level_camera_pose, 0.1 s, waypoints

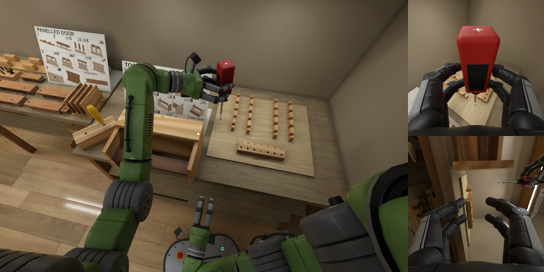R 10 717 185, 21 -7 97, -1 -100 -7, 36, tips 18 -26 147, 18 26 146, -18 26 146, -18 -26 146. L 64 403 464, 90 33 30, 32 -1 -95, 35, tips 19 25 146, 18 -25 145, -18 -25 145, -18 26 146. Base. Camera 1557, 0 83 55, 100 0 0
R503679296521493597499400493036t500500500i500500500m500500500r500500500 L516601366590533530532499405035t500500500i500500500m500500500r500500500 B500500500

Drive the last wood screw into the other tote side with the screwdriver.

R503679296521493597500400493037t500499500 L491597370590533529530500405020t499461479i499550469m499549469r499449469
